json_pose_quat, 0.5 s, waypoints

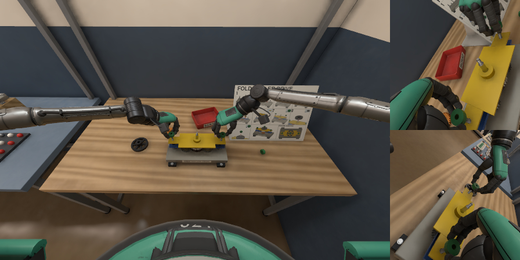R 463 -125 157, 0 -1 -100, -5 100 -1, 19, tips 14 29 124, 24 63 126, 6 64 125, -10 43 56, -22 42 51. L 466 107 158, 0 1 -100, -79 61 0, 21, tips 15 -28 124, 23 -64 125, 7 -63 126, -10 -42 56, -22 -42 51. Base. Head 0 47. Camera 90 0 605, 66 0 -75, 0 -100 0
{"right": {"position": [0.463, -0.125, 0.157], "rotation": [0.000, -0.025, 1.000, -0.003], "gripper": 0.019, "thumb": [0.014, 0.029, 0.124], "index": [0.024, 0.063, 0.126], "middle": [0.006, 0.064, 0.125], "ring": [-0.010, 0.043, 0.056], "little": [-0.022, 0.042, 0.051]}, "left": {"position": [0.466, 0.107, 0.158], "rotation": [0.003, -0.441, 0.898, 0.003], "gripper": 0.021, "thumb": [0.015, -0.028, 0.124], "index": [0.023, -0.064, 0.125], "middle": [0.007, -0.063, 0.126], "ring": [-0.010, -0.042, 0.056], "little": [-0.022, -0.042, 0.051]}, "base": [0.000, 0.000, 0.000], "head": [0.001, 0.821]}

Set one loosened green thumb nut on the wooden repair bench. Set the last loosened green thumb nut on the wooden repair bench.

{"right": {"position": [0.457, -0.177, 0.143], "rotation": [-0.004, 0.118, 0.993, 0.002], "gripper": 0.004, "thumb": [0.015, 0.046, 0.119], "index": [0.022, 0.051, 0.122], "middle": [0.005, 0.056, 0.122], "ring": [-0.011, 0.043, 0.056], "little": [-0.022, 0.041, 0.052]}, "left": {"position": [0.461, 0.160, 0.143], "rotation": [0.004, -0.419, 0.908, 0.003], "gripper": 0.005, "thumb": [0.016, -0.040, 0.121], "index": [0.022, -0.058, 0.123], "middle": [0.006, -0.057, 0.123], "ring": [-0.010, -0.043, 0.056], "little": [-0.021, -0.041, 0.052]}, "head": [0.001, 0.819]}
